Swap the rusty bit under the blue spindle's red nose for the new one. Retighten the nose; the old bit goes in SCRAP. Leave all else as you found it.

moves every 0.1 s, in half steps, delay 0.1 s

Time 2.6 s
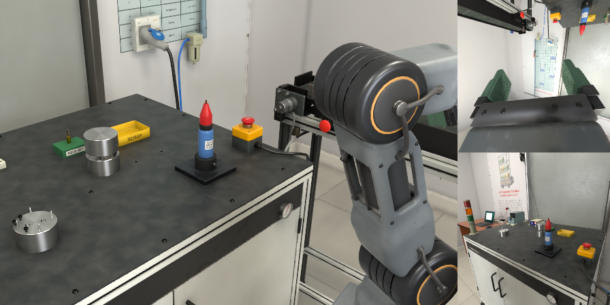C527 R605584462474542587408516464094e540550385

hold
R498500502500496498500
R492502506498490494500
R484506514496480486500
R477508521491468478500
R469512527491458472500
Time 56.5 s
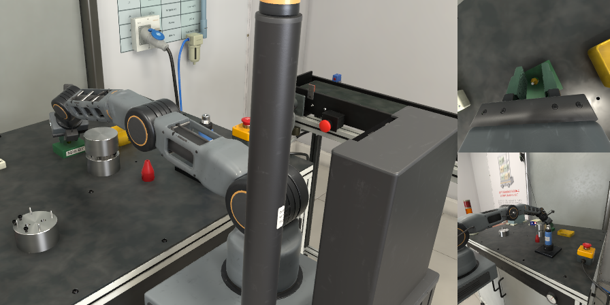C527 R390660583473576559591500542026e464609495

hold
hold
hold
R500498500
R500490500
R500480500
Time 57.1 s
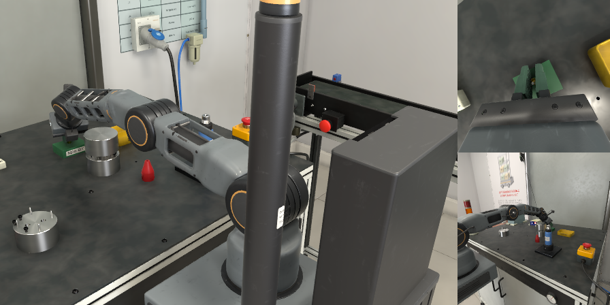C527 R390660583473576559591500542010e464609495

R500470500
R500462500
R500456500
R500458498
R500474500
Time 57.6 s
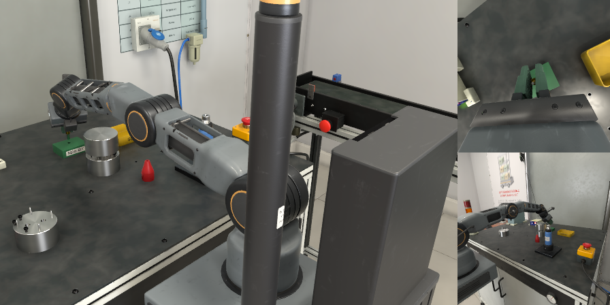C527 R390652583473576559591500542010e465606495

R500492500
hold
hold
hold
R500484500
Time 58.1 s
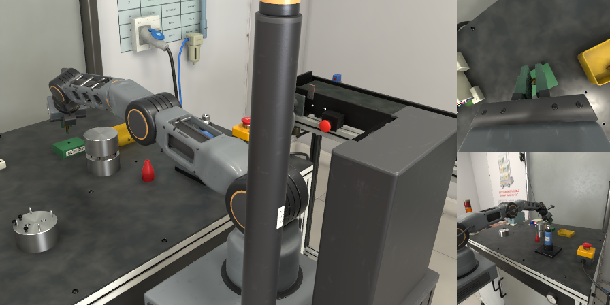C527 R390649583473576559591500542010e465605495

R504466499
R519440493
R539424489500498500500
R564420483
R582432479500498500500
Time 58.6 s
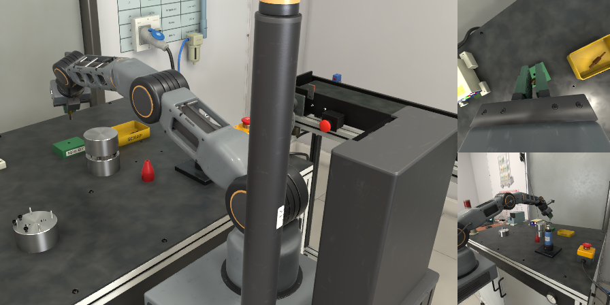C527 R396635582472575560590500543010e468592493

R592444475500496500500
R597452473
R601458472498496498500
R603464472498496498500
R603470474498496498500
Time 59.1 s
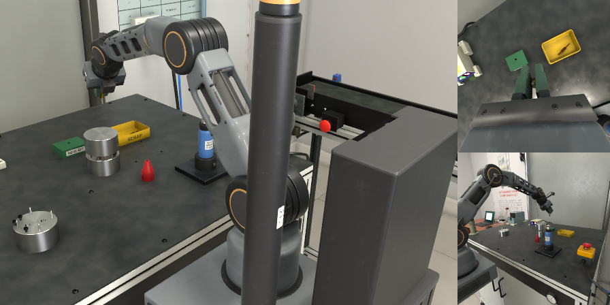C527 R421620574469575559589500546010e487563482

R605472474500496498500
R605474474500496500500
R605478474500496500500
R605482474498496498500
R605486474498496498500
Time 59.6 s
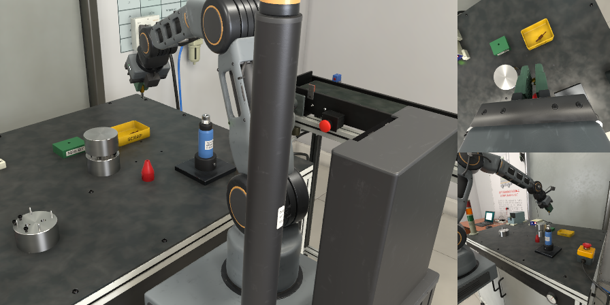C527 R449613566467575558587500550010e505549468

R607490473500496498500
R609492473
R609498473500498498500
R603506474
R582520481498498498500
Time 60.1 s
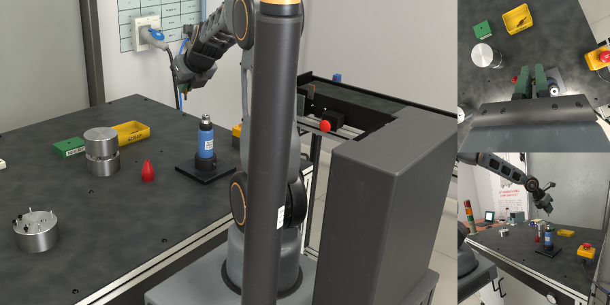C527 R478611558466575557585500552010e517544454

R559530486
R530534496
R510528499
R502518500
hold
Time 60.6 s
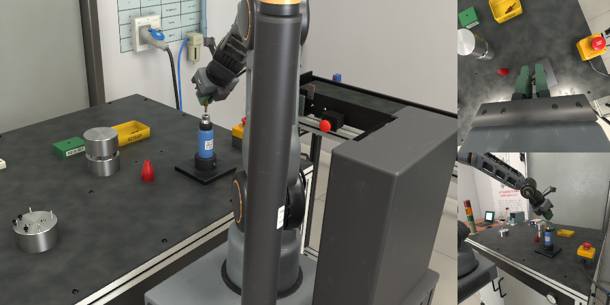C527 R489618555465576556585500553010e519543451

hold
hold
R498500502
R498504502500498500500
R498508502500496500500
R500510502
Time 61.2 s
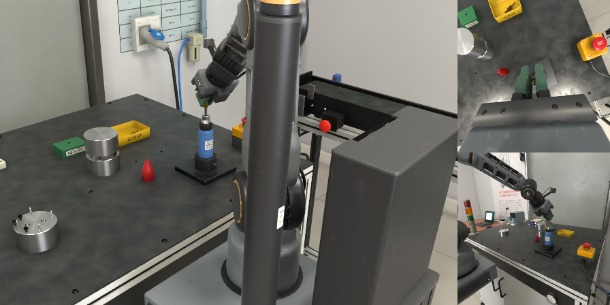C527 R489619555465576555584500554010e519543452

R500510500
R500510500
R500510500
R500510502
R500508500
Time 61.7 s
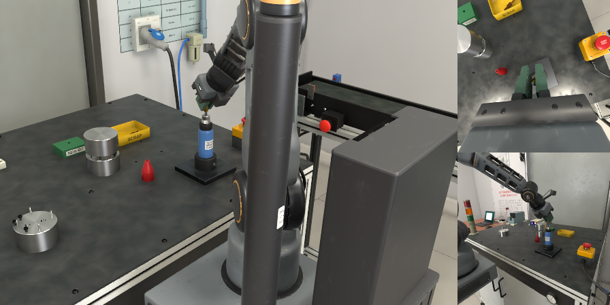C527 R489621555465576555584500554010e519544453

R500508500
R500510500
R500510500
R500510502
hold
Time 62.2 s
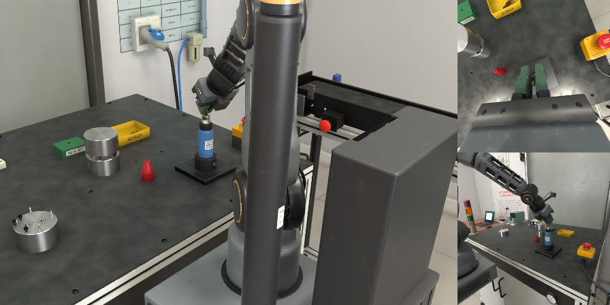C527 R489624555464576555584500554010e519544454

hold
R500502500502500500512
hold
hold
hold
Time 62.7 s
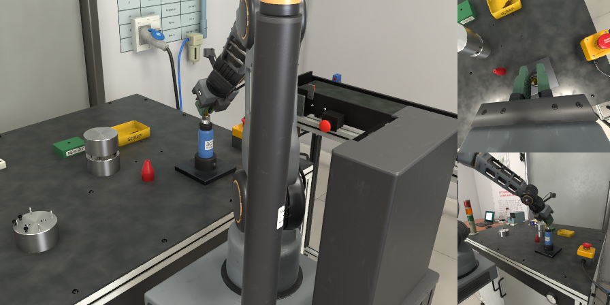C527 R489624555464575555584500554019e519544454

hold
hold
R503484495
R507468489498500500526
R509446479496500499500
R506436473495498497500
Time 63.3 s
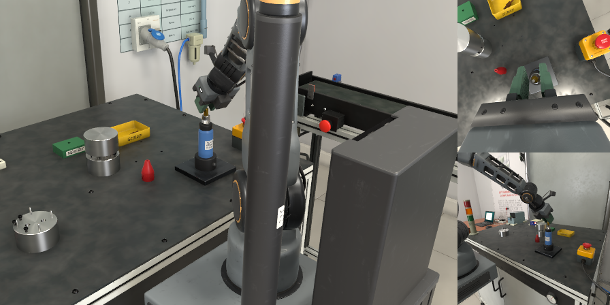C527 R489622555464575555584500554022e519543452

R490454469491498495500
R466486470487500492500
R440526476478500485500
R424554476471498480500
R418572479465498477500
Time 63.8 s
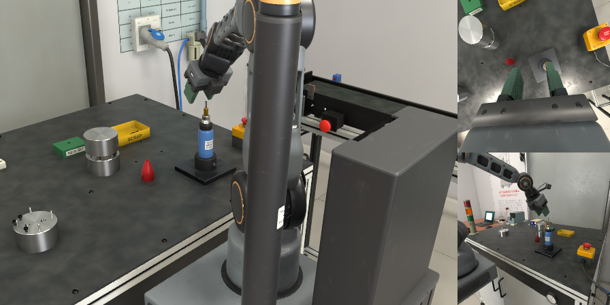C527 R483614547470584546584500555047e519543446

R421578482462500475500
R423582484462500475500
R428584488465498477500
R434584489469498480500
R442580492476500483500
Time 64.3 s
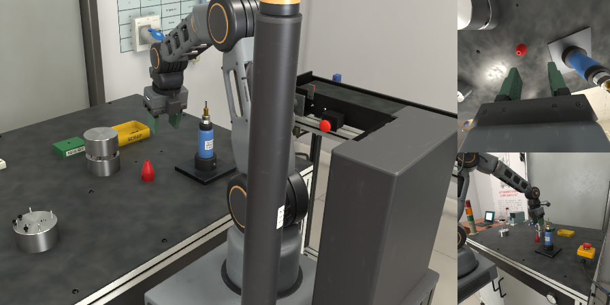C527 R462635542491599514583500556048e505549468

R461562493485500490500
R481540496492500497500
R496518499
R498506500500500500500
hold
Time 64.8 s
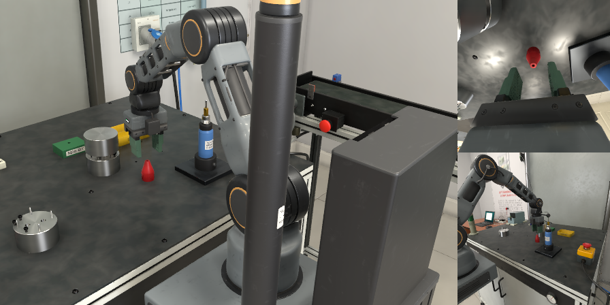C527 R453650541500600500583500556048e495557479

R500500500
R502502500
R502516500
R500534498500498500500
R498560498
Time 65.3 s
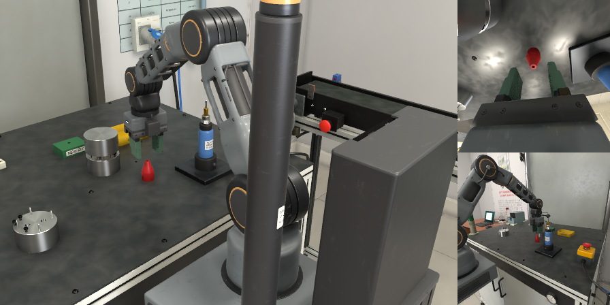C527 R453651540500600500583500556048e495557480

R500576498
R500564498
R500540500
R500520500
hold
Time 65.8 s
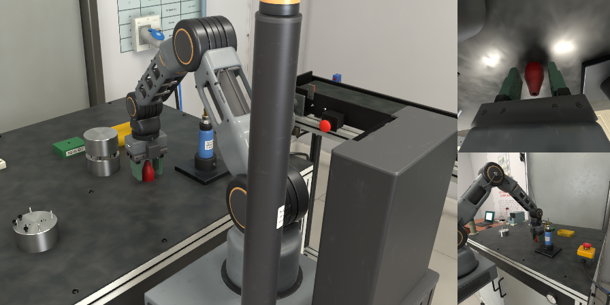C527 R453667540500600500582500557048e491563485

hold
hold
R500498500500500500460
R500500500500500500460
R500500500500500500460
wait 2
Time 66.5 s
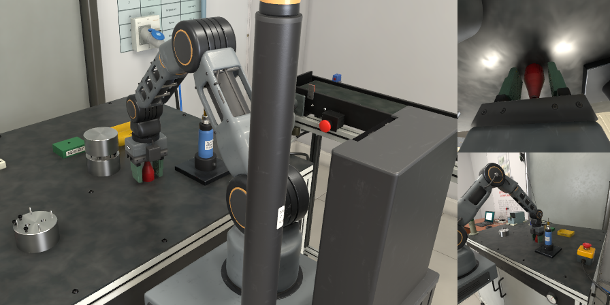C527 R453667540500600500582500557048e491563485

R500500500500500500461
hold
hold
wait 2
R500486500500494500500
R500466500500486500500
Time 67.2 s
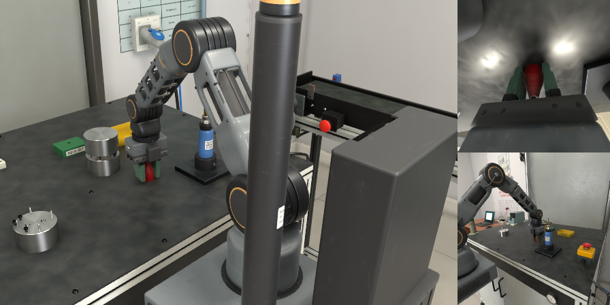C527 R453667540500600500582500557031e491563485

R504438499500464500500
R508416501500442498500
R513410504500426498500
R517412506500416498500
R521420507500412498500
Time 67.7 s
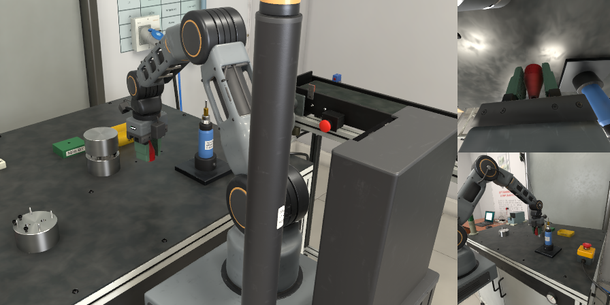C527 R455650540500600500553500585031e496557479

R527426508500410498500
R530432510500412498500
R534436512502410498500
R538440511502410498500
R540442513500412498500
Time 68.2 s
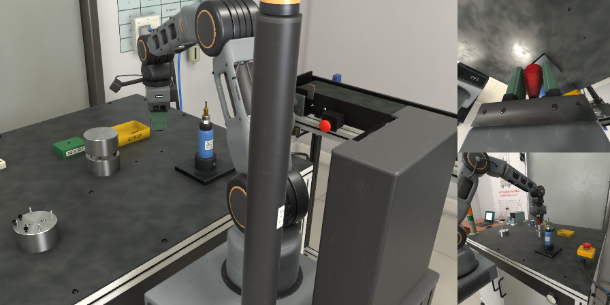C527 R462630543500600500472500596031e502551473

R547444516500412498500
R553446519500410498500
R563448522500410498500
R570454525500412498500
R574466524502424498500
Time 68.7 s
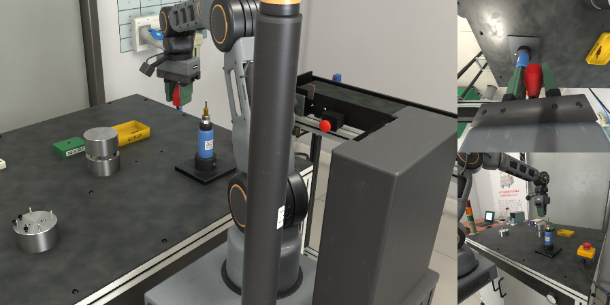C527 R476615547500600500410500543031e509549470

R570482523502440498500
R547502516500462498500
R521516509500478498500
hold
R500504500500498500500
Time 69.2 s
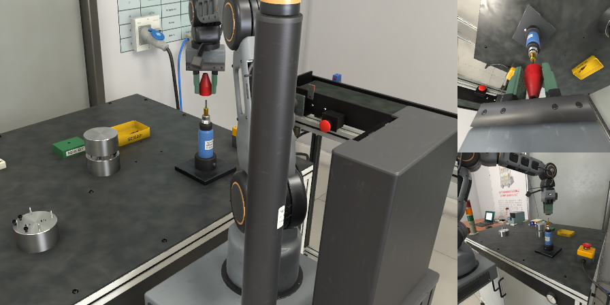C527 R490612552500600500400500496031e513548470

R500500500
hold
R500502500
R500512500
R500526502
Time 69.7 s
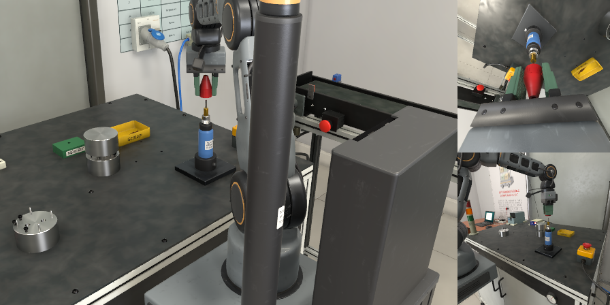C527 R490613552500600500400500496031e513549471

R500546502
R500560500
R500556500
R500544500
R500534500
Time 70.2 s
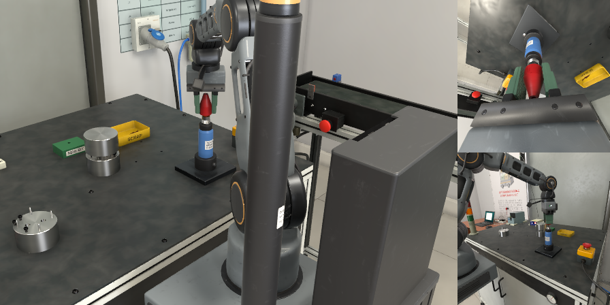C527 R490625552500600500400500496031e512550473

R500526500
R500514500
hold
hold
R498502500500550502500
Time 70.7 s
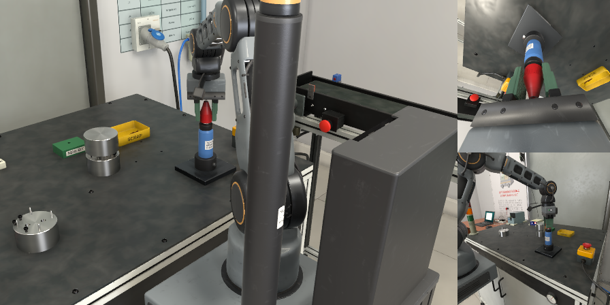C527 R491630552500600500400500496031e512550475

R498502500500600502500
R498502500500618502500
R498502500501620504500
R498502500503620504500
R498502500503622504500
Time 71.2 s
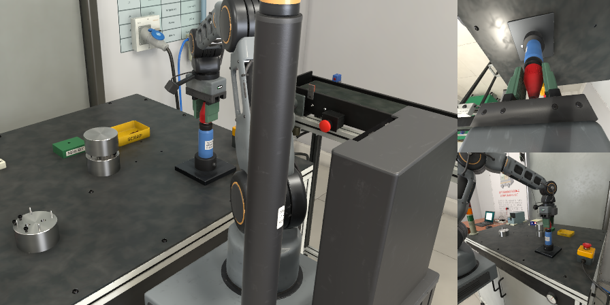C527 R491630552501600499435501576031e511551475

R498502500503622504500
R498502500503620504500
R498502500503622504500
R498502500503622504500
R498502500503620504500
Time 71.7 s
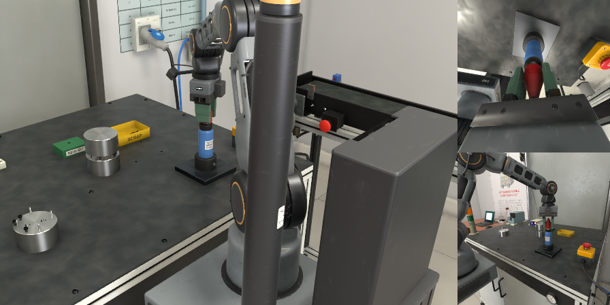C527 R491630552500600499541501591031e511551475

R498502500502620502500
R498502500502622502500
R498502498502622502500
R498502498502622502500
R498502498502622502500
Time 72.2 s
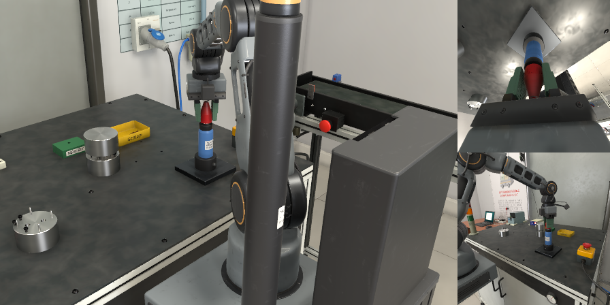C527 R491630552500600499600500503031e511551475

R496502499503620504500
R496502499503620504500
R496502501503620504500
R496502501503620504500
R496502501503622504500
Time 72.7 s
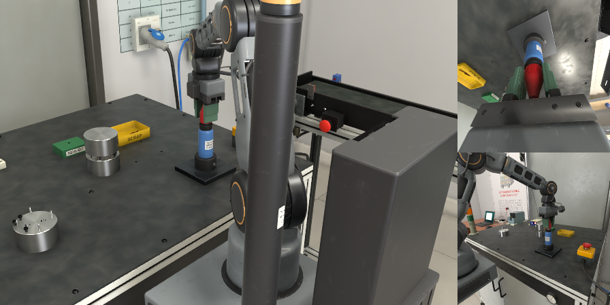C527 R491630552501600499546499411031e511551475

R496502501505622503500
R496502501505622503500
R496502501505622503500
R496502501505622503500
R496502501504612501510
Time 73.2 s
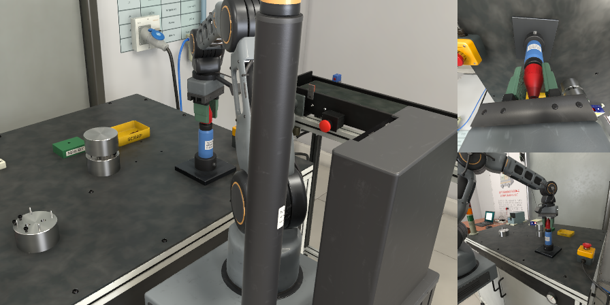C527 R491630552500600499440499420031e511551475

R496502501502570502508
R496502501502526502500
hold
hold
hold
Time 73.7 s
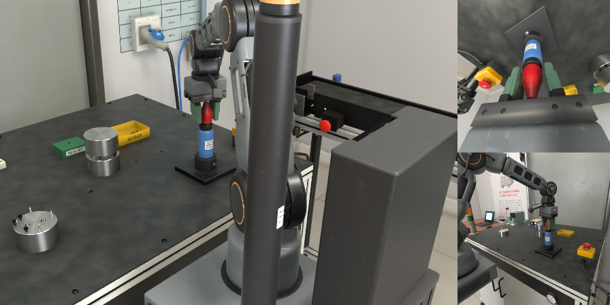C527 R490631552500600500412500452039e511551475

hold
hold
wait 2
R500500500500450498500
R500500500500400498500
R500500500500382498500
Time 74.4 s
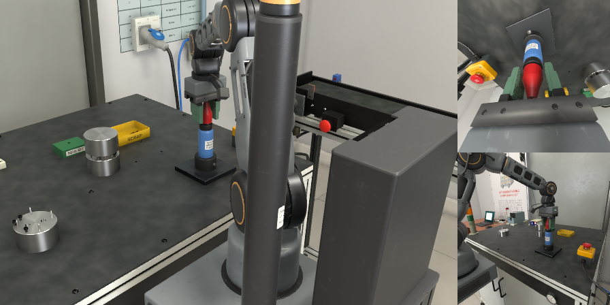C527 R490631552500600500427500431039e511551475

R500500502500382498500
R500500500500380498500
R500500500500380498500
R500500500500380498500
R500500500500382498500
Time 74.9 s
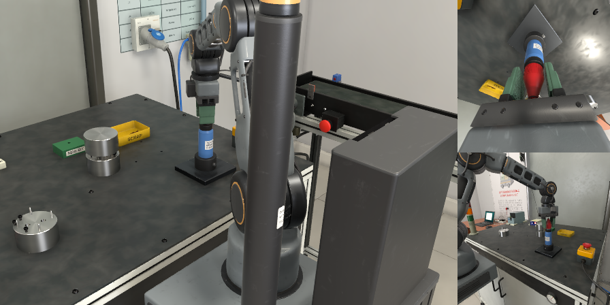C527 R490631552500600500530500405039e511551475

R500500500500382498500
R500498500500382498500
R500500500500382498500
R500500500500382498500
R500500500500382498500
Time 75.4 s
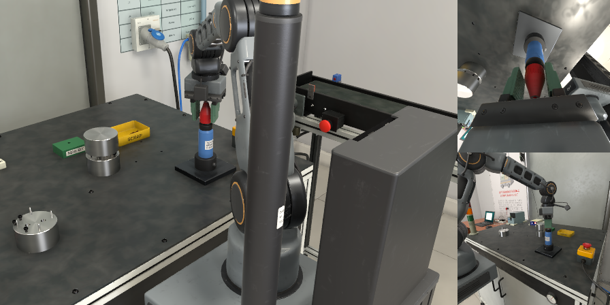C527 R490631552500600500599500485039e511550475

R500500500500382498500
R500500500500380498500
R500500500500382498500
R500500500500380498500
R500500500500382498500
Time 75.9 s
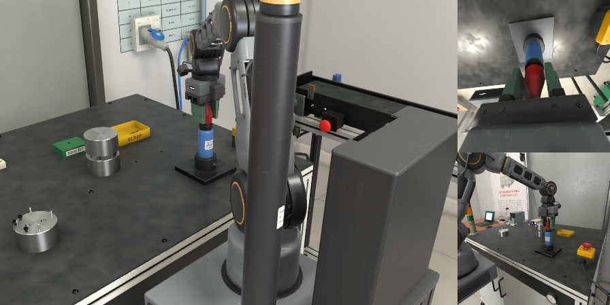C527 R490631552500600500557500582039e511550475

R500500500500380498500
R500498500500380498500
R500498500500382498500
R500500500500380498500
R500500500502380498500
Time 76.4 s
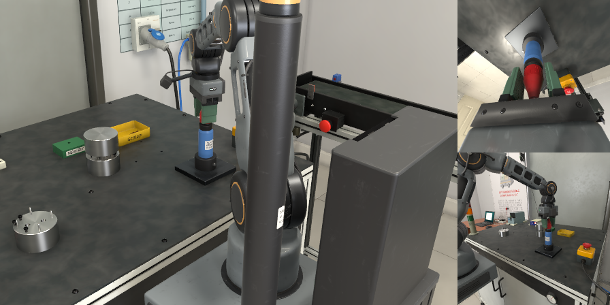C527 R490630552500600499451500587039e511551475

R500500500502380498500
R500500500500380498500
R500500500500388498461
R500500500500430498500
R500498500500474500500
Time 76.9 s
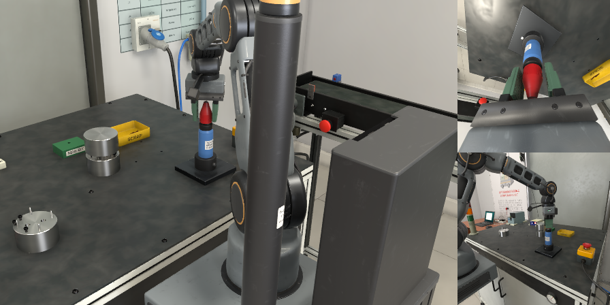C527 R490630552500600500400500500039e511551475

hold
hold
hold
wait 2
R496500501500550502500
R496500501500600502500
